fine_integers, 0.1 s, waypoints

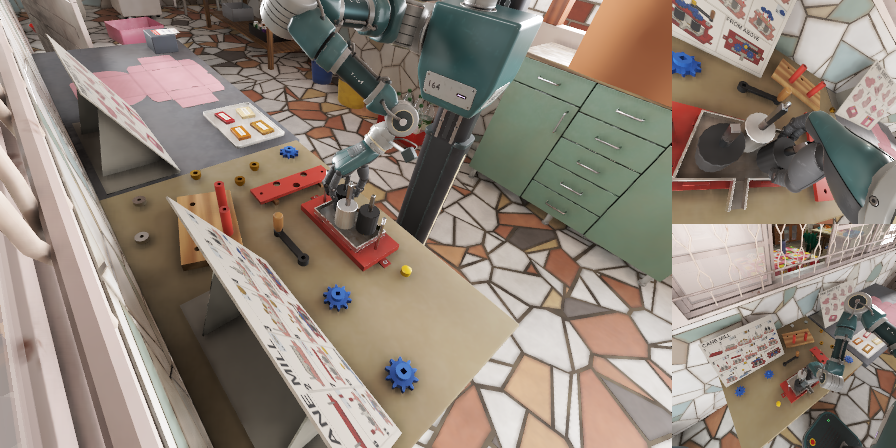R 390 -41 79, 1 -3 -100, 85 -52 2, 42, tips 15 18 124, 24 74 125, 6 74 126, -10 42 56, -22 42 51. Base. Camera 905 317 592, -58 -41 -71, -67 74 11
39015,-4093,7852,27154,15265,-69,4190,1536,1757,12436,2386,7448,12548,586,7446,12560,-993,4234,5614,-2169,4160,5064,0,0,0

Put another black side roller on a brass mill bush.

39067,-4056,7638,27151,15265,-67,2927,1526,1651,12435,2402,7551,12547,587,7554,12559,-944,4106,5716,-2132,4162,5059,5,-78,-2
